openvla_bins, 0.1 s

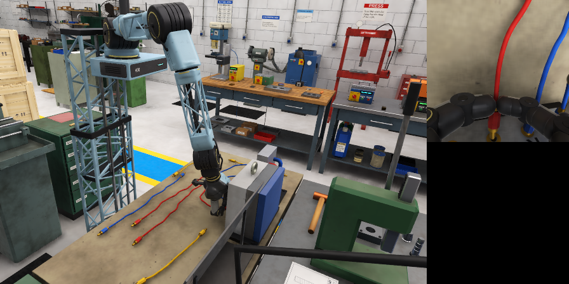R 43 271 1162, 24 78 58, 38 -63 68, 0, tips 0 -15 158, 30 95 177, 0 8 161, -30 94 177. Base. Camera 746, 5 -92 -40

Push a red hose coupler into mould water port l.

129 128 127 128 128 128 0 128 128 128 128 128 128 128 127 128 128 128 128 128 128 128
